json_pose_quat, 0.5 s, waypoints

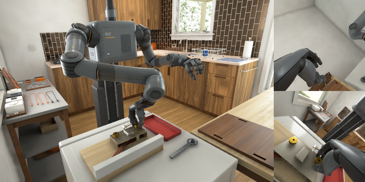R 487 -132 81, 2 1 -100, -100 -7 -2, 21, tips 16 28 124, 25 67 125, 6 64 124, -14 43 56. L 508 250 253, 70 -30 -65, -60 25 -76, 36, tips 17 -21 124, 26 -73 125, 6 -73 124, -13 -40 67. Camera 1046 -506 482, -78 53 -33, 57 82 -4
{"right": {"position": [0.487, -0.132, 0.081], "rotation": [0.009, -0.733, 0.681, -0.003], "gripper": 0.021, "thumb": [0.016, 0.028, 0.124], "index": [0.025, 0.067, 0.125], "middle": [0.006, 0.064, 0.124], "ring": [-0.014, 0.043, 0.056]}, "left": {"position": [0.508, 0.250, 0.253], "rotation": [0.230, -0.500, 0.757, -0.352], "gripper": 0.036, "thumb": [0.017, -0.021, 0.124], "index": [0.026, -0.073, 0.125], "middle": [0.006, -0.073, 0.124], "ring": [-0.013, -0.040, 0.067]}}

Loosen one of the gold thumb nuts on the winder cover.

{"right": {"position": [0.488, -0.134, 0.084], "rotation": [0.011, -0.386, 0.922, -0.003], "gripper": 0.038, "thumb": [0.017, 0.020, 0.124], "index": [0.026, 0.074, 0.125], "middle": [0.006, 0.075, 0.124], "ring": [-0.014, 0.041, 0.061]}, "left": {"position": [0.509, 0.249, 0.253], "middle": [0.006, -0.074, 0.124]}}
